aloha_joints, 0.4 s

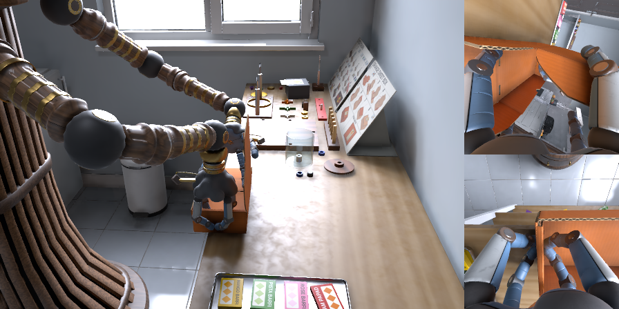R joints 35 74 -113 100 69 -73 27, 608 -112 29, -1 -3 -100, 70 71 -3, 12, tips 0 -18 171, 13 3 169, 3 14 170, -14 -3 171. L joints 67 53 -105 88 -52 57 -35, 613 109 106, 0 -94 -33, 86 -17 49, 195, tips 0 110 179, 110 0 179, 0 -110 179, -110 0 179. Torso joints 382. Base. Camera 798 -1160 799, -12 88 -45, 99 11 -3
[1.174, 0.923, -1.836, 1.538, -0.915, 0.994, -0.607, 1.00, 0.000, 0.110, 0.179, 0.110, 0.000, 0.179, 0.000, -0.110, 0.179, -0.110, 0.000, 0.179, 0.619, 1.296, -1.978, 1.752, 1.202, -1.270, 0.463, 0.06, 0.000, -0.018, 0.171, 0.013, 0.003, 0.169, 0.003, 0.014, 0.170, -0.014, -0.003, 0.171, 0.382, 0.000, 0.000, 0.000]

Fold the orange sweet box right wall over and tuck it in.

[1.167, 0.923, -1.840, 1.523, -0.909, 0.998, -0.589, 1.00, 0.000, 0.111, 0.179, 0.138, -0.010, 0.162, 0.000, -0.109, 0.179, -0.109, 0.000, 0.179, 0.618, 1.297, -1.978, 1.751, 1.204, -1.272, 0.464, 0.09, 0.000, -0.021, 0.172, 0.016, 0.003, 0.170, 0.003, 0.016, 0.170, -0.017, -0.003, 0.171, 0.381, 0.000, 0.000, 0.000]
